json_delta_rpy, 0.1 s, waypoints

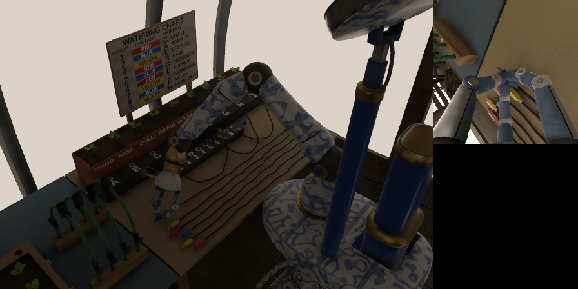R 441 375 46, -15 58 -80, -4 -81 -58, 4, tips 0 -6 145, 10 4 146, -12 5 145. Base. Camera -322 887 1037, 55 -57 -62, -73 -68 -1

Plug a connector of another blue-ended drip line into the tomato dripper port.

{"arm": {"position": {"x": 43.6, "y": 4.7, "z": 54.9}, "rotation": {"roll": -11.6, "pitch": -17.0, "yaw": 16.7}, "grip": 0.00, "thumb": {"thumb_x": 0.0, "thumb_y": 6.5, "thumb_z": -3.5}, "index": {"index_x": -11.9, "index_y": -6.2, "index_z": -7.0}, "middle": {"middle_x": 12.2, "middle_y": -4.4, "middle_z": -6.1}}, "base": {"forward": 0.2, "left": 0.0, "turn_left": 0.0}}
